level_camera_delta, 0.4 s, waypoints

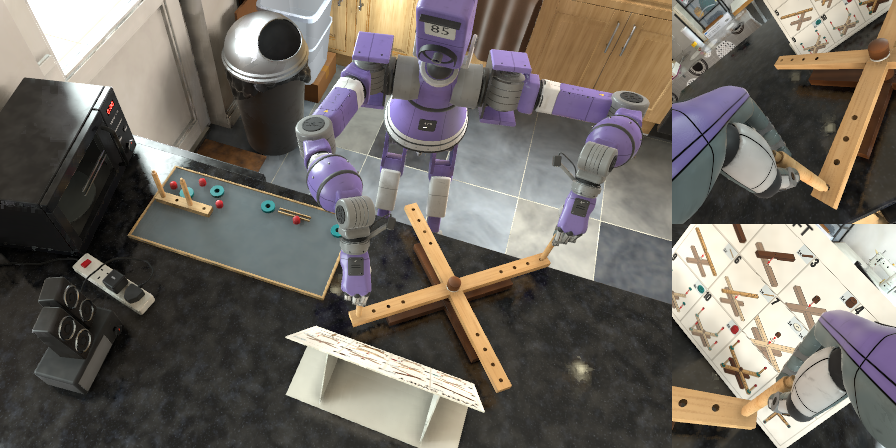R 64 1164 590, 0 100 0, 0 0 -100, 3, tips 15 34 125, 16 58 126, 7 45 63, -10 43 55. L 562 1160 756, 0 100 1, 34 -1 94, 3, tips 15 -35 124, 16 -60 125, 7 -45 63, -11 -43 56. Base. Camera 1345, 1 82 57, 100 -1 0

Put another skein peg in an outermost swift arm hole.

R500500500500500500497t501511497i502490497r500500500 L500503500500500500497t500491497i501509497m500500500r500500500 B500500500
